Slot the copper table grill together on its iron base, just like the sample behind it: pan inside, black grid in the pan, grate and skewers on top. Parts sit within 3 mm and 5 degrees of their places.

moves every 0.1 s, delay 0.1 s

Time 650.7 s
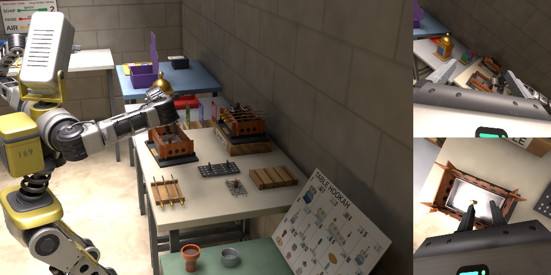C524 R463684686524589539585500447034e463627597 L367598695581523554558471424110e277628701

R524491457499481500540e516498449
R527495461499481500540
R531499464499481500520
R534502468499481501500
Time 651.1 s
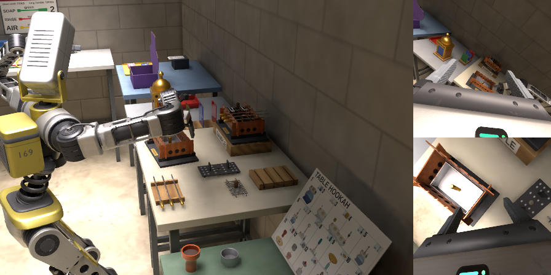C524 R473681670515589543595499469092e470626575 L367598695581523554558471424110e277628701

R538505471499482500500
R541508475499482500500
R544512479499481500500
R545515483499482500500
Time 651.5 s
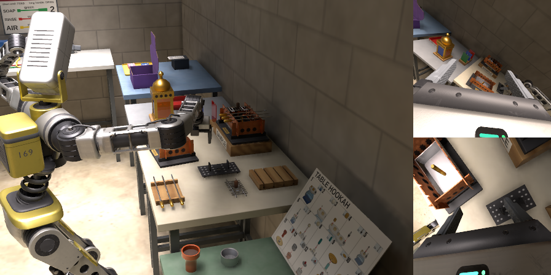C524 R488682657502590544600500495094e472632562 L367598695581523554558471424110e277628701

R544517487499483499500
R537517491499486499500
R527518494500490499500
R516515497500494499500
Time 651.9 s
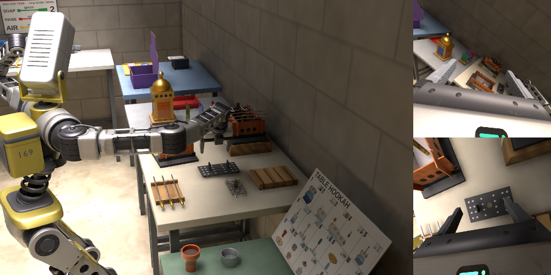C524 R508690651491590542598500521094e472638567 L367598695581523554559471424110e277628701

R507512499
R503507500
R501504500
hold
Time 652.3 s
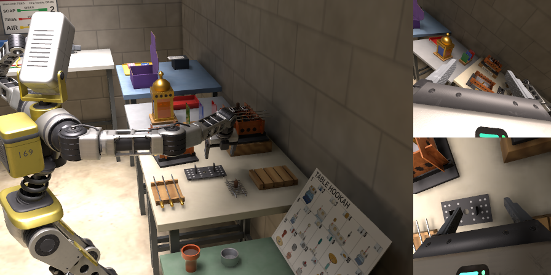C524 R511695650490590542597500525094e472641571 L367598695581523554559471424110e277628701

hold
hold
R498500499
R495500498
R486500494499501500500
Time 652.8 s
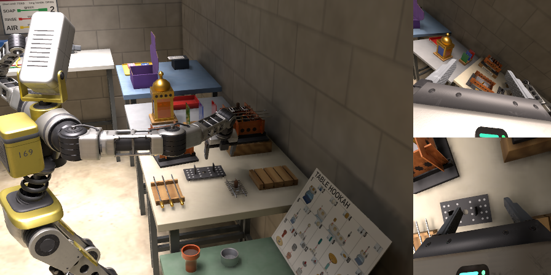C524 R510695650490590542597499525094e472642570 L367598695581523554559471424110e277628701

R476500489499502500500
R471500486499502500500
R472500487499502500500
R481500492
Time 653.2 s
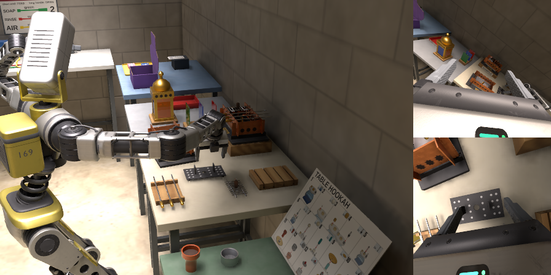C524 R500695645491591541597499522094e472640560 L367598695581523554558471424110e277628701

R491500497499500501500
R497500499
hold
R500500500500500500500
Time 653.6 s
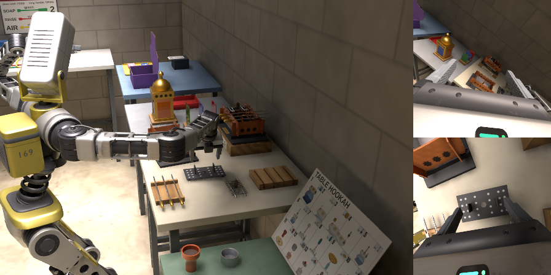C524 R496695644491591540598500522094e472640556 L367598695581523554558471424110e277628701

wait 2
R500504500
R499508500
R499516500e500503501
R499522500500501500500
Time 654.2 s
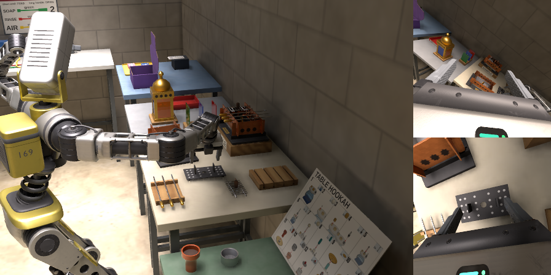C524 R496697644491591540598500522094e472641556 L367598695581523554559471424110e277628701

R500521500
R500517499
R500509500
R500505500
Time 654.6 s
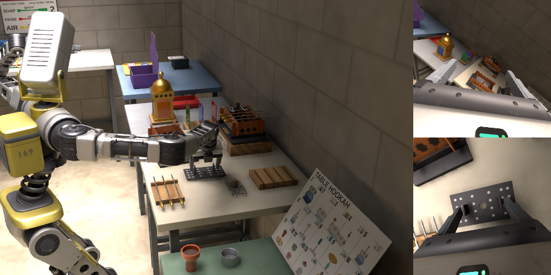C524 R496706644491591540598500521094e472643557 L367598695581523554559471424110e277628701

hold
hold
R500500500500500500460
R500500500500500500460
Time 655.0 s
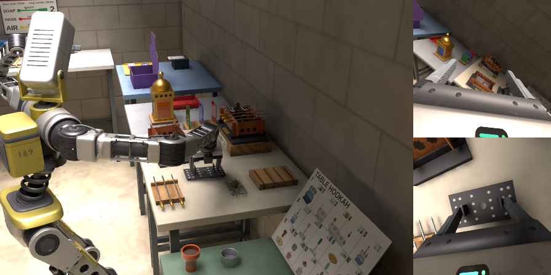C524 R496706644492591540598500521093e472644557 L367598695581523554559471424110e277628701

R500500500500500500460
R500500500500500500490
R500500500500500500490
R500500500500500500490
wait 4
R500498500
R500493500
R500480500
R499467501
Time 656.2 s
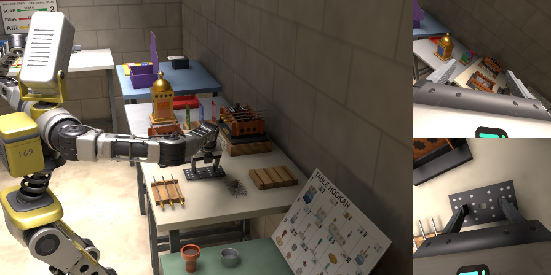C524 R496706644491591539598500521079e472643557 L367598695581523554559471424110e277628701

R495458502500503500500
R488458504500506500500
R480464509500511500500
R473473512500516500500
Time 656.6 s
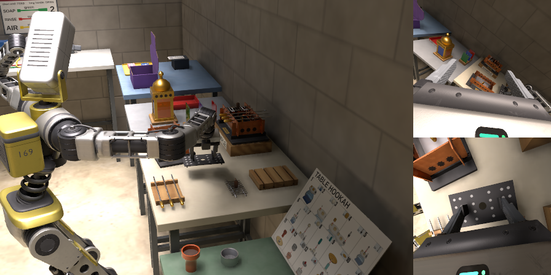C524 R494690645493591540599500516079e472637555 L367598695581523554559471424110e277628701

R470478514501518500500e499482504
R470481516501519500500e498480507
R471483518500519501500e498481515
R473486519500519501500e498484521
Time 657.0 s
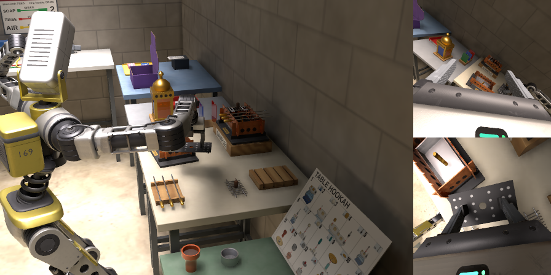C524 R482680651504591541600499490079e471629557 L367598695581523554559471424110e277628701

R476487520500519500500e498486524
R478489521500519500500e496485529
R479490523500520501500e494485533
R481492524501520500500
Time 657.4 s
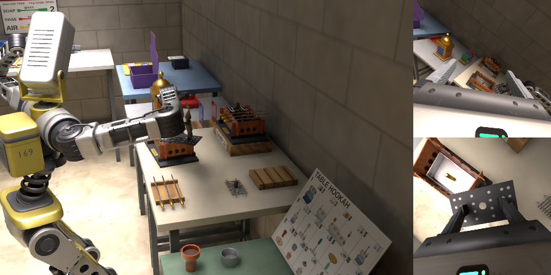C524 R471675659515591537593499463079e470622567 L367598695581523554559471424110e277628701

R484493526501519500500
R485495527500519500500
R487497528500520500500
R489499529501520500500
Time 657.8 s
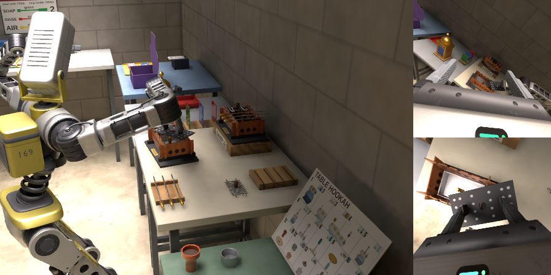C524 R464672670525591531578500438079e466618583 L367598695581523554559471424110e277628701

R491500531501519500500
R492502532500519500500
R494505533500519500500
R496507532500517500500
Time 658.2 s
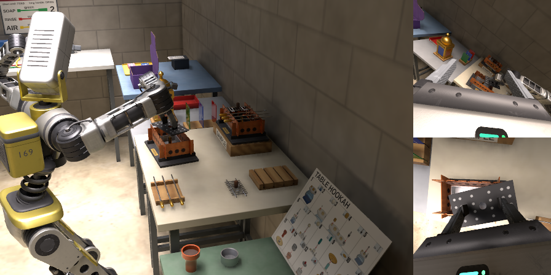C524 R460673684533592523556500417079e458617601 L367598695581523554559471424110e277628701

R498509525500513499500
R498510517501509499500
R499510509501505500500
R500508503
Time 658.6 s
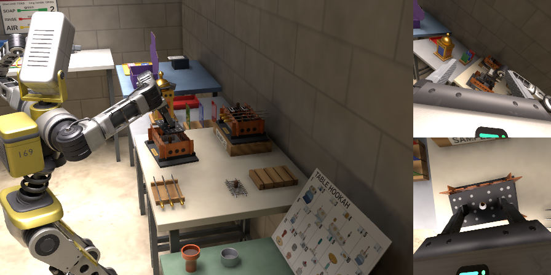C524 R459677695538591515538500408079e448622615 L367598695581523554559471424110e277628701

hold
R500501500
hold
hold
hold
